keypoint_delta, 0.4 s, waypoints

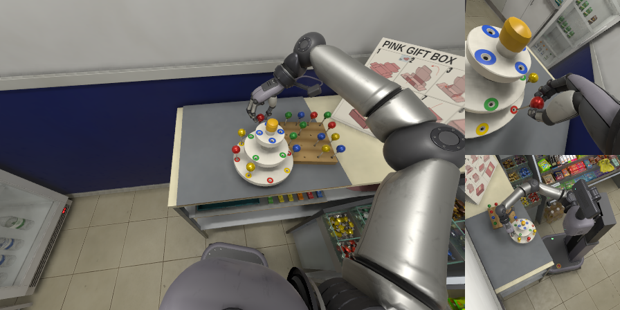R 87 359 380, 1 100 -5, -99 0 -15, 19, tips 13 23 104, 20 54 105, 5 54 105, -8 36 47. Base. Head 9 56. Camera 511, 0 83 55, 100 0 0

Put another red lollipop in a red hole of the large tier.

R500505500484500498514500501t501512496i499493498m501494497r500500500 B500500500
